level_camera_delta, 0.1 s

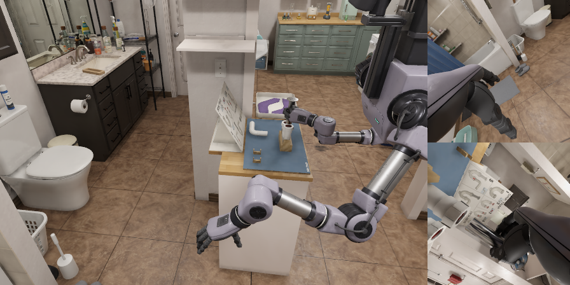R 397 670 1345, -11 -2 99, -99 -1 -11, 25, tips 15 27 124, 22 66 125, 5 67 125, -12 43 55, -28 40 51. L 9 740 576, 0 100 0, 99 0 -14, 96, tips 15 12 123, 26 -105 124, 5 -106 125, -16 -106 122, -40 -102 103. Base. Camera 919, -1 54 84, 100 2 0

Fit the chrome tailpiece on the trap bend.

R501505496504499499485t503528490i499483495m500486495r500500500l500500500 L499500500t500500500i500500500m500500500 B500500500
